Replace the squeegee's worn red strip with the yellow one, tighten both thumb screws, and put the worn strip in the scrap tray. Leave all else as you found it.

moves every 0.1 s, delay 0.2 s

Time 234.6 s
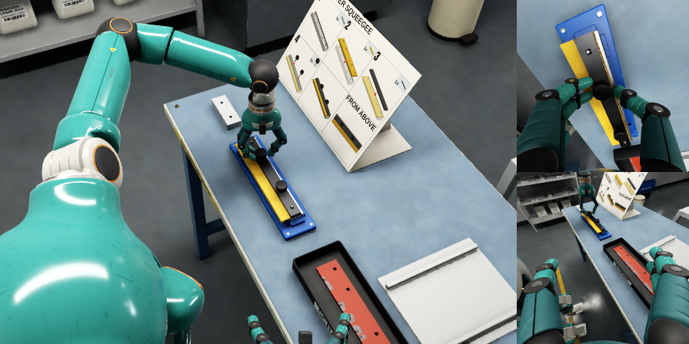C551 R518720350504545589600498496126t500425646i512574647m488574647e496753256 L504763480501600498597499526029t500523646i512477647m488478647e431684483

L500501500499445500500
L500500500499445500500
L499500501500445501500
L499500501500446501500e501495499
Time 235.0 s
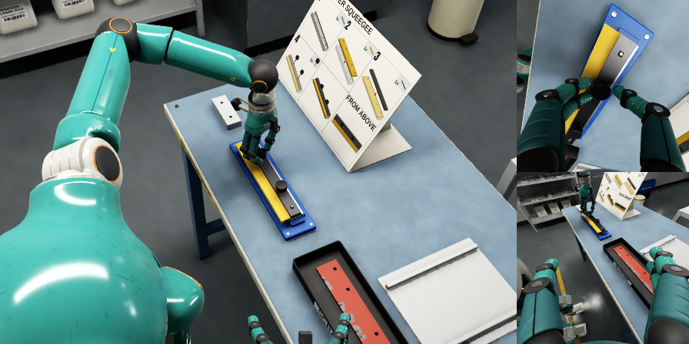C551 R518720350504545589600498496126t500425646i512574647m488574647e496753256 L504763481502600498545501589029t500523646i512477647m488478647e430684483

Re498499500 L499500500499446501500
L500499500499445501500
L499504499499446502500
L501497501500445500500
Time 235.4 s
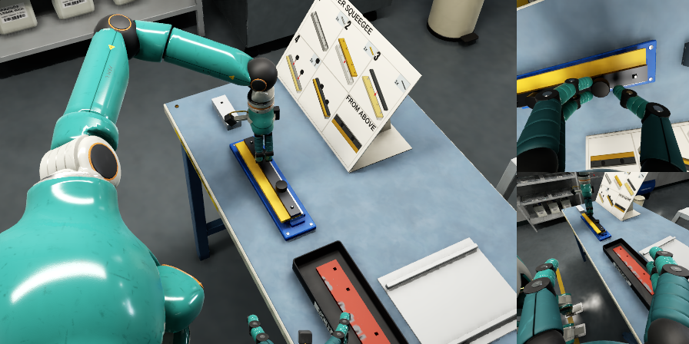C551 R518720349504545589600499496126t500425646i512574647m488574647e495752255 L503763481502600498475503597029t500523646i512477647m488478647e430682483

L499499500500445501500
L499500500500449501500
L500500500500469500500
L500500500500489500500
